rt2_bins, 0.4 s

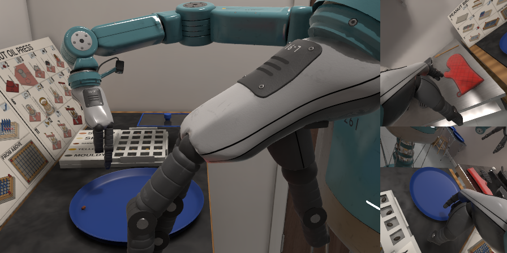R 559 -267 85, 3 -17 -98, -22 96 -17, 50, tips 16 3 124, 15 91 125, 7 43 74. L 446 244 237, 0 0 -100, -100 0 0, 96, tips 15 12 123, 21 -106 124, 4 -106 125. Base. Camera 517 422 391, -20 -92 -35, -98 21 0

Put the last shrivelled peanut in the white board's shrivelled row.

0 165 173 111 113 125 111 120 128 128 128 128 128 128 128 128 128 128 128 128 128 128 128 0 128 128 128 128 128 128 128 128 128 128 128 128
